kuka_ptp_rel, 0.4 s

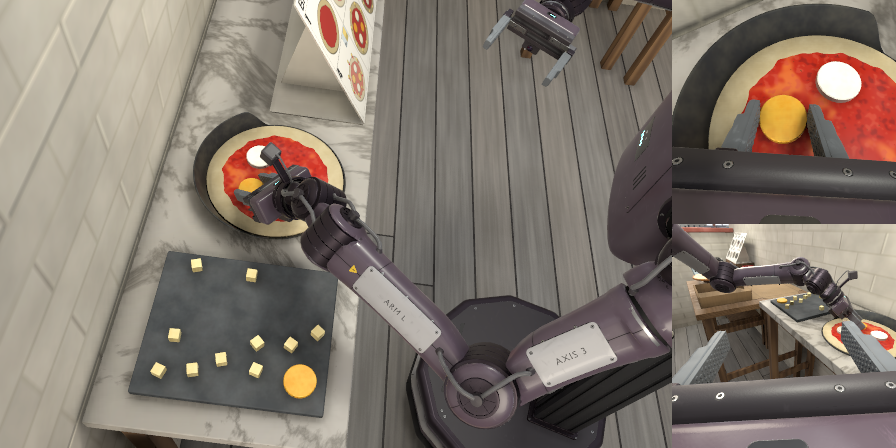R joints -51 55 47 132 -45 51 -138, 339 -196 214, 24 97 -7, 97 -23 10, 110. L joints 36 29 -34 82 -37 -34 -127, 697 127 27, 70 -32 -63, -42 -91 0, 46. Torso joints 734. Base. Camera 410 675 905, 12 -52 -85, -93 -36 9

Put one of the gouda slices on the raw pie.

L: GRIP(59.9)
